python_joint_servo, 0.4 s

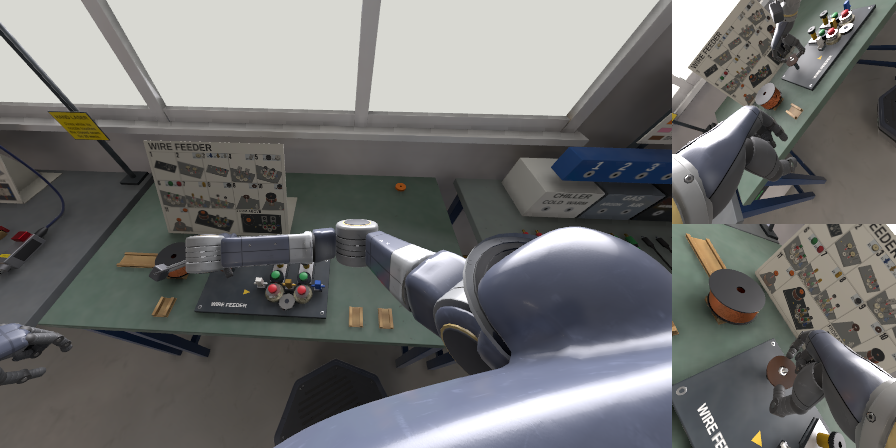R joints -8 56 -70 71 17 -82 71, 520 114 56, -1 0 -100, 100 2 -1, 29, tips 16 16 108, 16 77 109, 6 45 63, -10 43 56, -22 42 51. L joints 89 57 -62 83 87 -94 -64, 400 439 131, 1 -1 -100, -62 78 -2, 17, tips 15 -24 125, 16 -69 126, 7 -43 74, -10 -41 66, -22 -39 59. Torso joints 631. Base. Head -26 52. Camera 101 -30 635, 56 -27 -78, -44 -90 0
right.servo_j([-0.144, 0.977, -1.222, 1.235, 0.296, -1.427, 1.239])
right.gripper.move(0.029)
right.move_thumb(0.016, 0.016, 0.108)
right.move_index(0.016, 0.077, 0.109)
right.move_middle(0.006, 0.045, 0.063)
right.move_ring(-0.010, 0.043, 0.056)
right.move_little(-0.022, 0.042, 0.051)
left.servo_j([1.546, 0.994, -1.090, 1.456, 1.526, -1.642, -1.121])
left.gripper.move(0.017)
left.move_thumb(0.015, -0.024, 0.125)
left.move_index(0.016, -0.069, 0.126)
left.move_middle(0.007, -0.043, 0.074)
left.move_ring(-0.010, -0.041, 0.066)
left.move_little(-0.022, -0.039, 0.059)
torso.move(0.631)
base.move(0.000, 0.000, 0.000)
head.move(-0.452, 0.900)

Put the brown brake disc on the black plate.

right.servo_j([-0.058, 0.904, -1.226, 1.298, 0.276, -1.313, 1.269])
right.gripper.move(0.014)
right.move_thumb(0.016, 0.021, 0.107)
right.move_index(0.017, 0.073, 0.108)
left.servo_j([1.546, 0.993, -1.091, 1.457, 1.526, -1.641, -1.121])
left.gripper.move(0.016)
left.move_thumb(0.015, -0.025, 0.125)
left.move_index(0.015, -0.069, 0.126)
left.move_middle(0.007, -0.043, 0.075)
left.move_little(-0.021, -0.039, 0.059)
head.move(-0.450, 0.900)
